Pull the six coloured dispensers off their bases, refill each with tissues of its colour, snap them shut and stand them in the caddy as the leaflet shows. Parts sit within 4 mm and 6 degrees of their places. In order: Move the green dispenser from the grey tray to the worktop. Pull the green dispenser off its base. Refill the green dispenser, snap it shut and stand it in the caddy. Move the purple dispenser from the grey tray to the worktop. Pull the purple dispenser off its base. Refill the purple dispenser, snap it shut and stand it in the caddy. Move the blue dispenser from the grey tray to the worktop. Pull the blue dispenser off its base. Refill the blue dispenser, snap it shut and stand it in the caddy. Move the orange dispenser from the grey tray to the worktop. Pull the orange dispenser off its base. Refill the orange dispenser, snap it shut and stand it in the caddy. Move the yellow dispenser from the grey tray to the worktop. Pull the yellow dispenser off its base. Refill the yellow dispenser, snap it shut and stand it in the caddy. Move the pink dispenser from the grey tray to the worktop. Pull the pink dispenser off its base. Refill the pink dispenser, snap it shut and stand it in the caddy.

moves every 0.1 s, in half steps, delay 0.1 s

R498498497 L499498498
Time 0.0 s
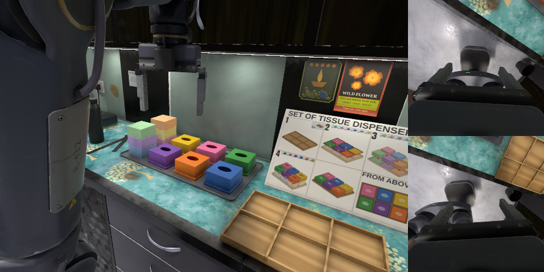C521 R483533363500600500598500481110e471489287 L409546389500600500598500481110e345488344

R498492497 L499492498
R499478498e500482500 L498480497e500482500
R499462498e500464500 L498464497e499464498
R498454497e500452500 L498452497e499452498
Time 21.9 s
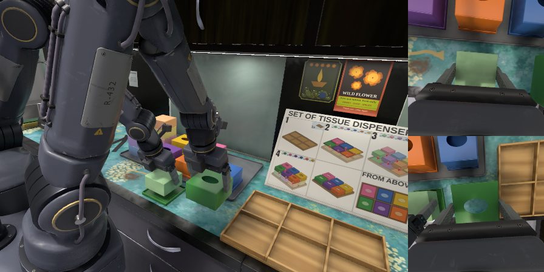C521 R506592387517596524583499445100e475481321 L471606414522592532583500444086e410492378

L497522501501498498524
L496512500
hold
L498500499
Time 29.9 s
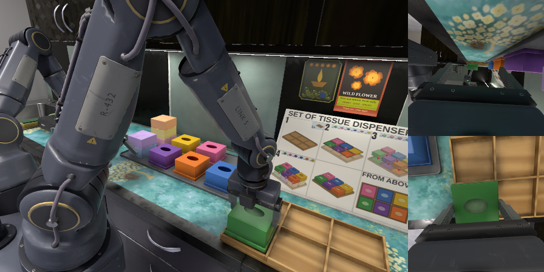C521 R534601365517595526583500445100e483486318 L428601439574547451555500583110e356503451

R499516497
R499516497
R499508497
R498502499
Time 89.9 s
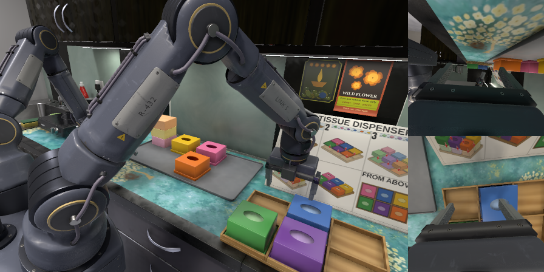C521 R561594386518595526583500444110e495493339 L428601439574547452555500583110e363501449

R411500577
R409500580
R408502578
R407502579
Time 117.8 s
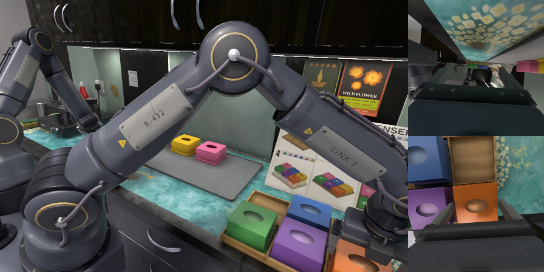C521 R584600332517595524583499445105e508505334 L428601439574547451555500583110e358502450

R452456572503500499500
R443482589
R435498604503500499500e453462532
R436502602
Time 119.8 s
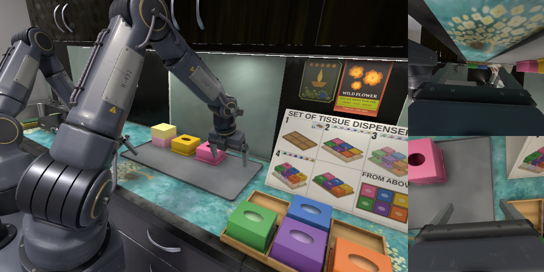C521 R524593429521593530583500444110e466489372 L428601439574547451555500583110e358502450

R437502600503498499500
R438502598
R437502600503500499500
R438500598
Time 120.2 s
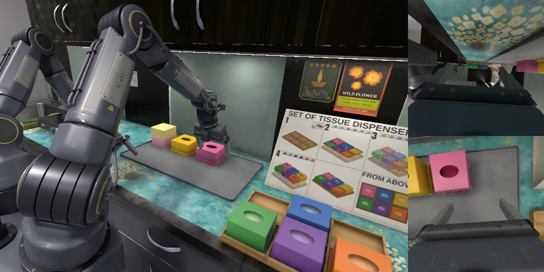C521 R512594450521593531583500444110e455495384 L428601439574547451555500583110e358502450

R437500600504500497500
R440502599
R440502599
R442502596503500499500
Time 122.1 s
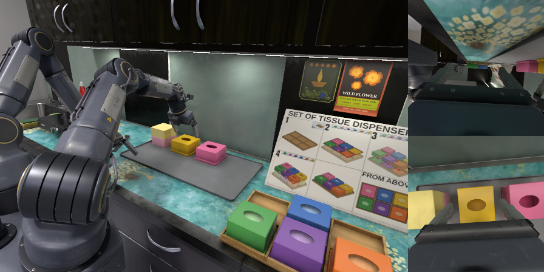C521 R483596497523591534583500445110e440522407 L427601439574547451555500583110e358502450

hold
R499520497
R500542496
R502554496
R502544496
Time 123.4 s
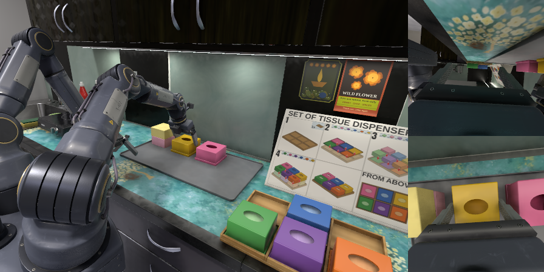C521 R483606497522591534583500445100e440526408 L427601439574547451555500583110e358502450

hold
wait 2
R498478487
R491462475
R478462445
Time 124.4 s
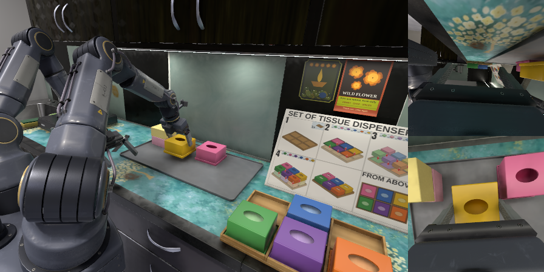C521 R476600479523591534583500445100e432510399 L427601439574546451555500583110e358502450

R471498389
R477496387
R483494389
R488494387
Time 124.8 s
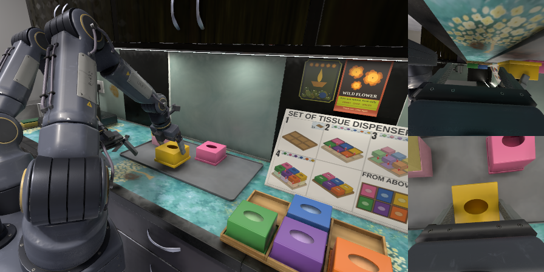C521 R471599457523591534584500445100e427497386 L427601439574546451555500583110e358502450

R493494387 L505500496
R498494390 L523504483e520502502
R501494389 L545510467
R502496387 L570518451
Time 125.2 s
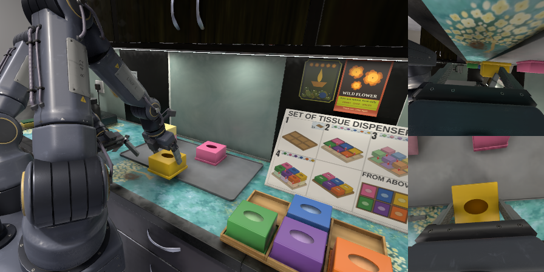C521 R469598434523591534584500445100e428487372 L430602437574546451555500583110e359503451

R502502392 L585524439
R502522412 L589524437
R502540442 L581522443
R501544469 L565516455
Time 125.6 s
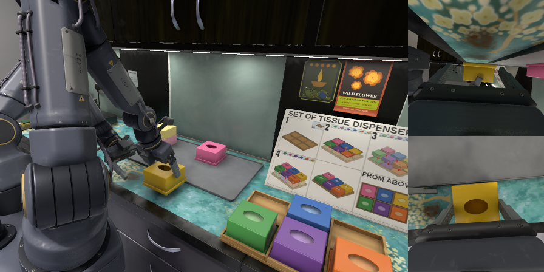C521 R470601415523591534583500445100e433480360 L447607426574547451556500583110e369508454

R499534488 L546512470
R497516496 L522504485
R499504497
hold
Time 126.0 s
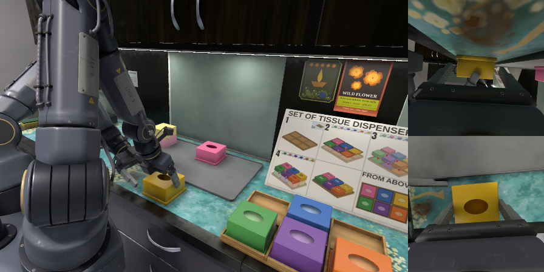C521 R470607412522591534583500445100e439482365 L455609421574547451555500583110e376513456

hold
L521502486
L541506474499500502500
L549508468
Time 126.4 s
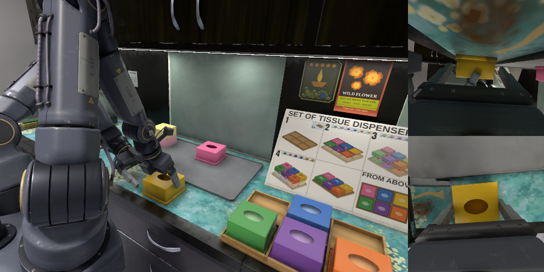C521 R470607412522591534583500445100e439482365 L458609419574546451555500583110e377513456

R501500498500502500500 L538508473
L521504482
R498500499
hold
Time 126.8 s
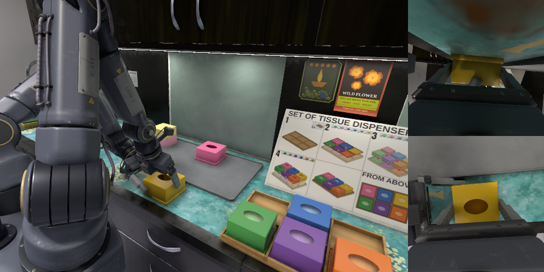C521 R470607412522591534583500444100e439482365 L464611415573547451555501583110e383516457

L498498499500500500493
hold
hold
hold
hold
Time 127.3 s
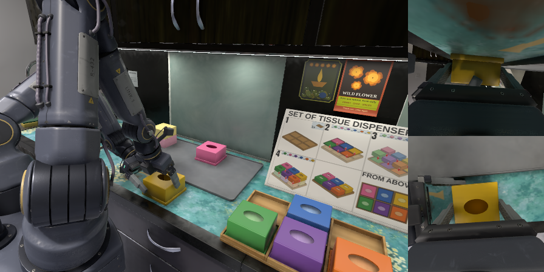C521 R470607412523591534583500444100e439482365 L464611415573547451555501583107e383516457

hold
hold
L499504497
L501510498
L500512500
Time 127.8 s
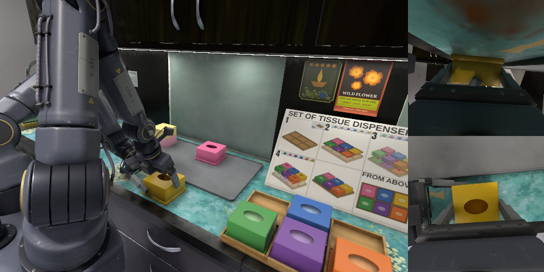C521 R470607412523591534583500444100e439482365 L464612415573547451555501583103e383517457

L498510499
R499492497
R499484497
R501472498
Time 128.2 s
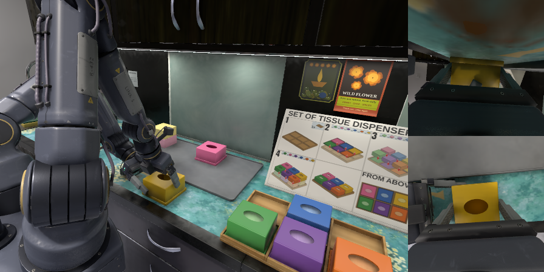C521 R470606412523591534583500444100e438482365 L464612415574546451556500583103e383518458

R500466500
R500474500
hold
hold
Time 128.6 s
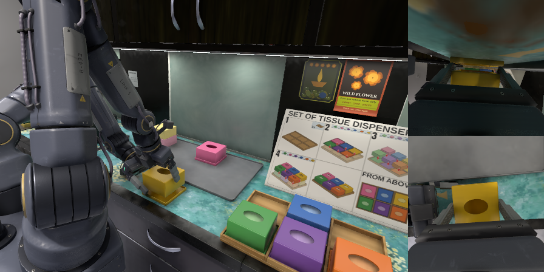C521 R470601412522591534583500444100e435480359 L464612415574546451556500583103e383518458

hold
hold
hold
R498500499
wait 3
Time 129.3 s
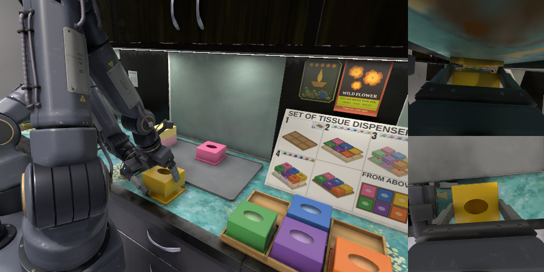C521 R470601413523591534583500444100e434480360 L464612415574546451555500583103e383518458

R514476487 L485484508
R535458473 L470462522504502502507
R560462455 L467452548516512504500
R584480441 L472458573530526507500
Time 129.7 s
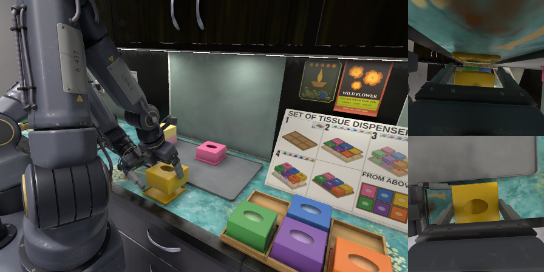C521 R474596409522591534583501444100e435478354 L460608418573547451556499583103e380514456

R599490435 L479466593541536508500
R600492433 L482470601546540511500
R594492435 L484472605549542510500
R584494441 L486472606549542510500
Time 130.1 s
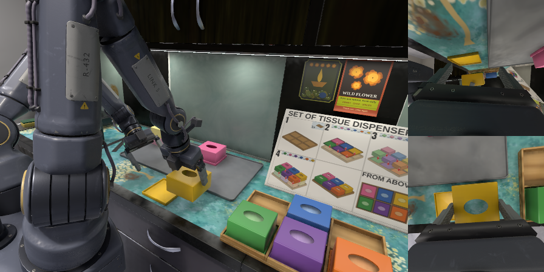C521 R494594397522591534583501444100e452476343 L456601437557566451575482564110e380501445

R566494454 L484470610547542510500
R545494467 L485470608544540510500
R522496485 L486470611543538509500
R507498495 L488472614541536508500
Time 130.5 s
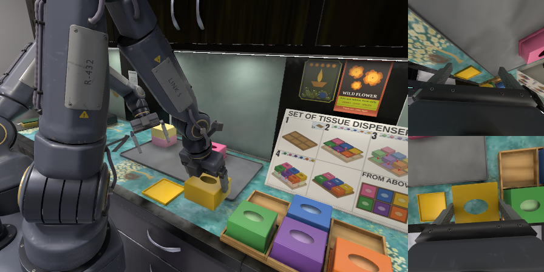C521 R506593388522591534583501444100e461476333 L453595459539583461591472531110e384498440

L491472618544536508500
R498498499500498500500 L491474618545538509500
L495478615547540510500
L497484612547540510500
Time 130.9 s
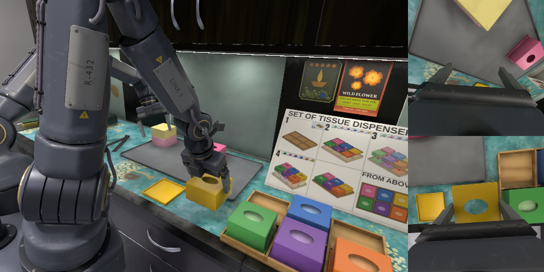C521 R507593388522591534583500445100e462476333 L451589484526595480596473498110e389501441

L500488609548542508500
L501492603550542509500
L505496591547540510500
L508500577543536509500
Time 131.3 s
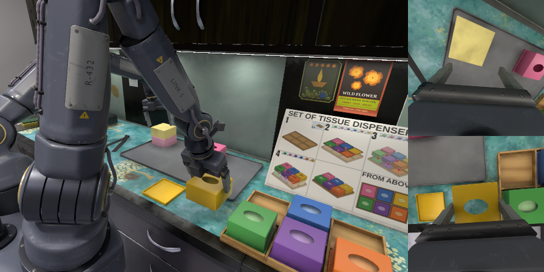C521 R507593388522591534584500445100e462476333 L452587505517598507592486463110e394505443

L508504557533528506500
L507504538523520503500
L502500517513510500500
hold
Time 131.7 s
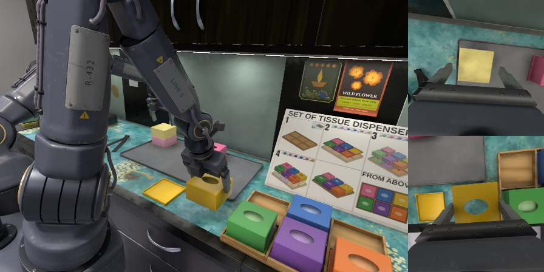C521 R507593388522591534584500445100e462476333 L453588516516596523584500445110e397508444

L498498499
hold
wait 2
R496498498
R496498500
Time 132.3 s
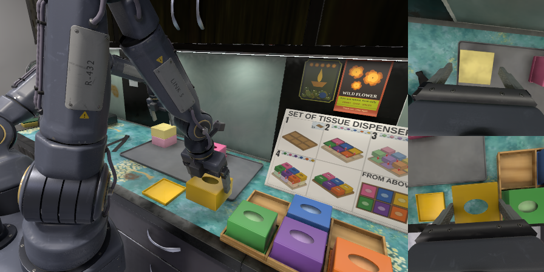C521 R507593388522591534584500445100e462476333 L453588517516596525583500445110e397508444

hold
hold
hold
L499522497500502500500
L500546500e514518508
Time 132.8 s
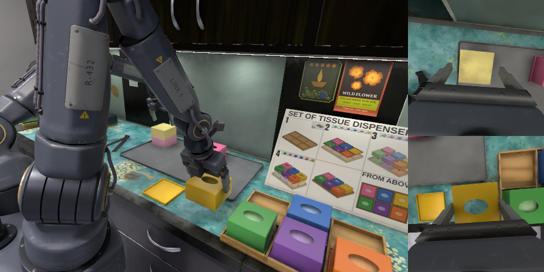C521 R507593388522591534584500445100e462476333 L453588517516596525583500445110e397508444

L498558499
L498544499
L496524498
hold
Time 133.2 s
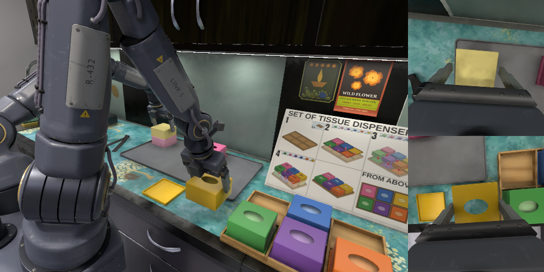C521 R507593388522591534584500445100e462476333 L454598517516596525583500444110e399511445

L498500499
L498498499500500500475
hold
hold
hold
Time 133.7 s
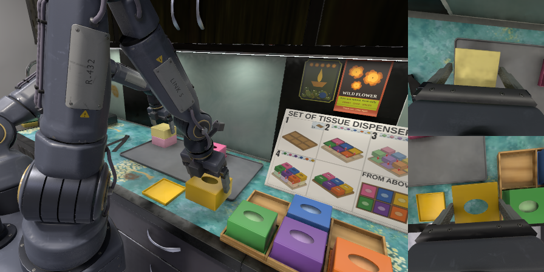C521 R507593388522591534584500445100e462476333 L453599517516596524583500444110e400512445

hold
hold
hold
hold
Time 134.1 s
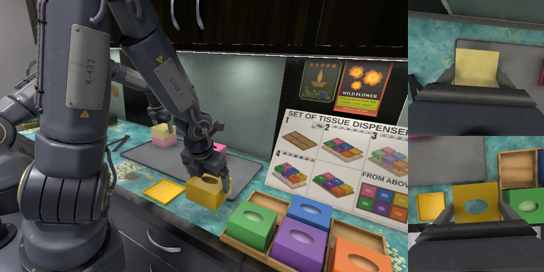C521 R507593388522591534584500445100e462476333 L453599517516596525583500444087e400512445

hold
L497484485
L494472465
L489472433
L485486406
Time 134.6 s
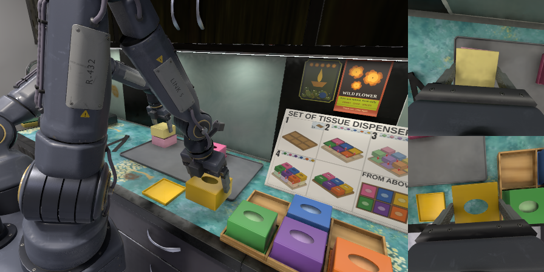C521 R507593388522591534584500445100e462476333 L453596514516596524583500444086e399508443

L484496391
L485500389
L490502388
L498504390
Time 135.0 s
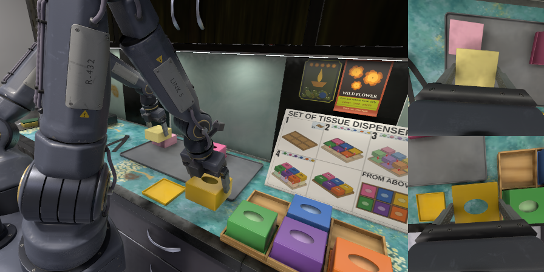C521 R507593388522591534584500445100e462476333 L450595493517595525583500444086e395496431

L505506389497500501500
L512508389
L518510391499500502500
L521510393
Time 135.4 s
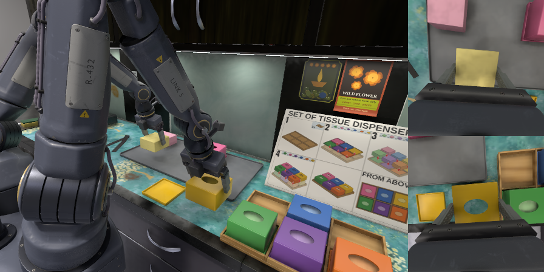C521 R507593388522591534584500445100e462476333 L451596471516596524583500444086e396489419

L524512392
L528514393
L532514395
L534514395
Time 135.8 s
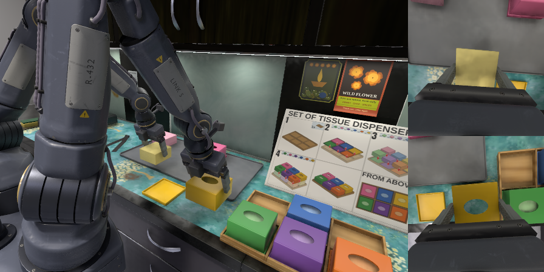C521 R507593388522591534584500445100e462476333 L456599449516596524583501444086e401487405

L535514398
L535516396497500501500
L535516401
L530514411
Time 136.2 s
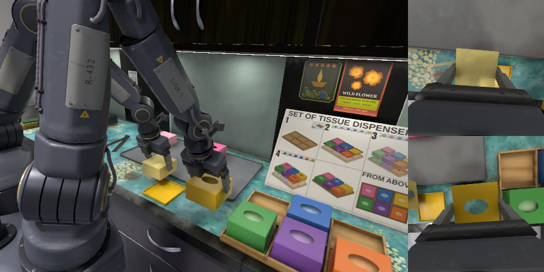C521 R507593388522591534584500445100e462476334 L464602428515596524583501444086e407488392

L523510433
L514506453
L506502476
hold
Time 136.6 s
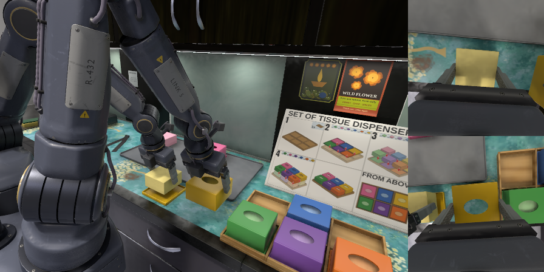C521 R507593388522591534584500445100e462476334 L469605413515596523583501444086e410491382

hold
hold
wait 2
L496498500
hold
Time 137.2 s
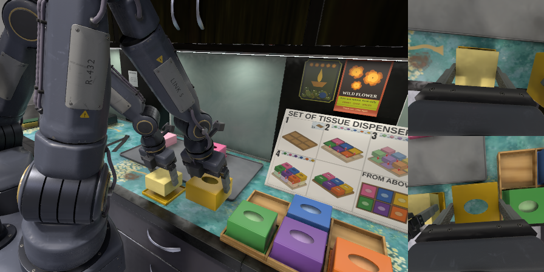C521 R507593388522591534584500445100e462476334 L470605412515596523583500444086e410491382

hold
hold
L497510501
L497522501
L497526501
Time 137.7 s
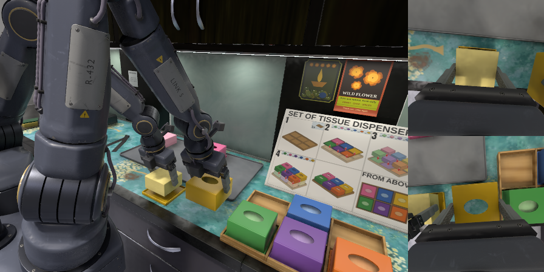C521 R507593388522591534584500445100e462476333 L470606412515596523583500444086e411491382

L498522499500500500524
L498514499
hold
hold
